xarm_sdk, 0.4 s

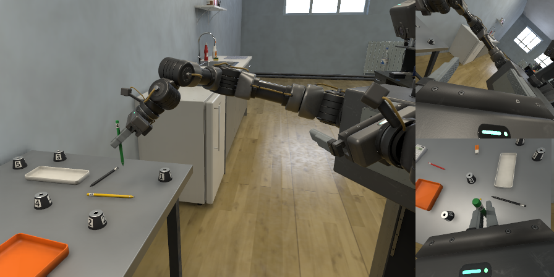R 754 -448 157, 71 -21 -67, -27 -96 2, 8. L 420 78 324, -28 -96 -7, -88 23 41, 110. Base. Camera 876 449 486, -41 -85 -35, -90 43 0
right.set_servo_cartesian([754.2, -448.2, 156.9, 178.7, -47.9, -14.5])
right.set_gripper_position(64)
left.set_servo_cartesian([420.5, 77.6, 323.7, 99.6, -65.3, -25.2])
left.set_gripper_position(850)
base.move(0.0, 0.0, 0.0)

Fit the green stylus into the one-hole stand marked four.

right.set_servo_cartesian([754.1, -448.2, 157.1, 178.7, -48.0, -14.5])
right.set_gripper_position(1)
left.set_servo_cartesian([420.0, 77.6, 323.9, 99.6, -65.3, -25.2])
base.move(109.2, 0.0, 0.0)
